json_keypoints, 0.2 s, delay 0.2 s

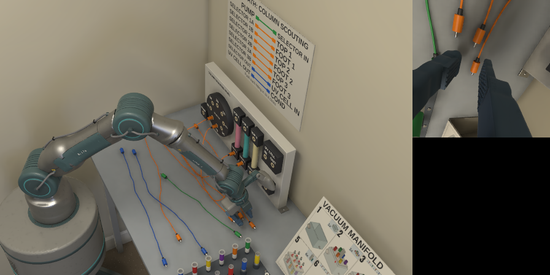R 575 -399 56, 34 -4 -94, 94 -6 34, 30. Base. Camera -201 -1169 1451, 44 58 -69, 79 -61 0
{"arm": {"points": [535.0, -394.2, 168.4, 551.9, -397.6, 47.1, 598.7, -400.4, 63.9]}, "base": [0.0, 0.0, 0.000]}

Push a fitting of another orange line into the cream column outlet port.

{"arm": {"points": [544.1, -394.9, 158.6, 561.1, -397.0, 37.3, 607.5, -403.4, 54.1]}, "base": [-0.1, 0.0, 0.000]}
